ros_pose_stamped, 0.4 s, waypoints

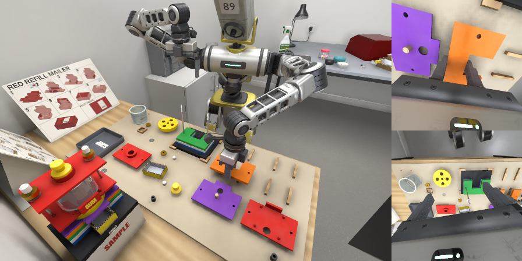R 293 -176 1112, 0 0 -100, 0 100 0, 110. L 542 89 873, 0 0 -100, -98 21 0, 39. Base. Camera 980 126 1398, -73 -27 -62, -33 94 -3
right_pose: {position: {x: 0.2927, y: -0.1756, z: 1.1119}, orientation: {x: 0.000, y: 1.000, z: 0.001, w: 0.000}}
right_gripper: {position: 0.1100}
left_pose: {position: {x: 0.5423, y: 0.0892, z: 0.8732}, orientation: {x: 0.627, y: -0.779, z: 0.001, w: 0.001}}
left_gripper: {position: 0.0389}
base: {forward: 0.0000, left: 0.0000, turn_left: 0.000}

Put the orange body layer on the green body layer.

right_pose: {position: {x: 0.2925, y: -0.1757, z: 1.1119}, orientation: {x: 0.000, y: 1.000, z: 0.001, w: 0.000}}
left_pose: {position: {x: 0.5243, y: 0.0581, z: 1.0257}, orientation: {x: 0.628, y: -0.778, z: 0.000, w: 0.001}}
left_gripper: {position: 0.0311}
base: {forward: -0.0001, left: 0.0000, turn_left: 0.000}
